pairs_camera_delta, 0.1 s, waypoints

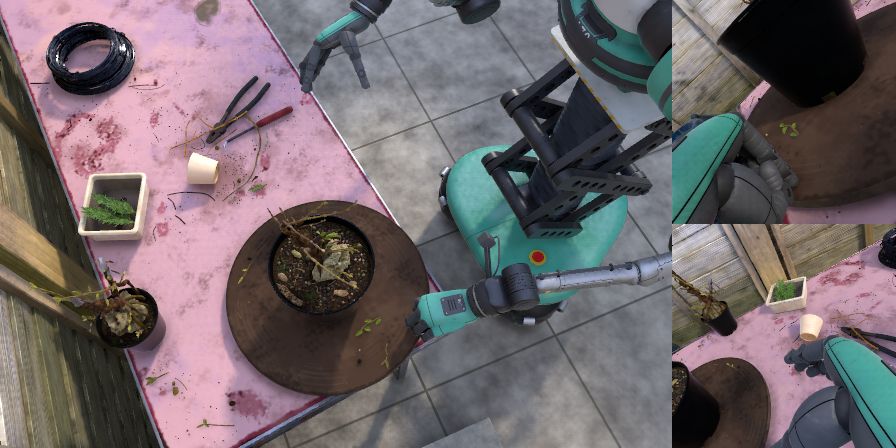R -2 -268 1128, 4 99 15, -97 0 23, 96, tips 15 -12 123, 21 106 124, 4 106 125, -13 107 122, -28 104 102. L 158 185 1138, -28 46 84, 94 -3 33, 0, tips 21 -44 80, 17 -47 124, 6 -44 74, -10 -40 66, -22 -39 60. Camera 1152, -6 -43 -90

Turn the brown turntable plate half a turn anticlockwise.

R: position x=+0 y=+0 z=+0 | L: position x=+12 y=-29 z=+13 rotation rx=-0.3 ry=-2.5 rz=+1.0 thumb thumb_x=+1 thumb_y=-1 thumb_z=+0 index index_x=+0 index_y=+1 index_z=+0 middle middle_x=+0 middle_y=+0 middle_z=+1 ring ring_x=+0 ring_y=+0 ring_z=+0 little little_x=+0 little_y=+0 little_z=+0
